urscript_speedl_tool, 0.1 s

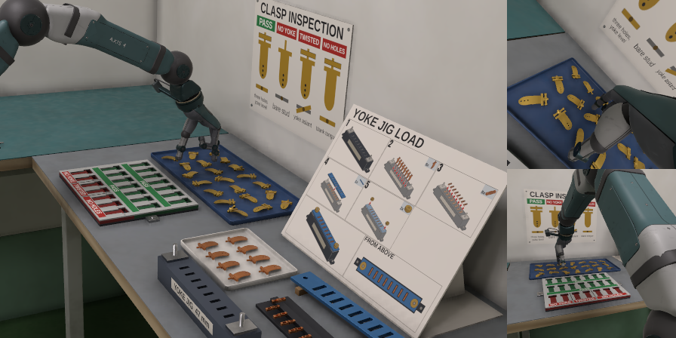R -100 626 1729, -16 98 -10, 83 19 53, 57, tips 15 -2 125, 15 96 125, 6 44 74. Base. Camera 672, 2 35 94, 100 -6 0

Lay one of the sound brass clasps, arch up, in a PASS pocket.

speedl(in_tool([0.000, -0.003, 0.005, 0.03, 0.02, 0.01]), a=5)
rq_move(102)
set_thumb([0.000, 0.000, 0.000])
set_index([0.000, 0.000, 0.000])
set_middle([0.000, 0.000, 0.000])
set_base([0.000, 0.000, 0.00])
